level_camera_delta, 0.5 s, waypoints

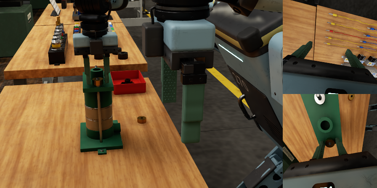R -120 310 902, 0 100 0, 98 0 18, 37. L 46 189 419, 0 100 0, 13 0 -99, 110. Base. Camera 516, 0 37 93, 100 1 0

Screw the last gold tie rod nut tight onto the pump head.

R501487501500497499503 L500500500 B500500500
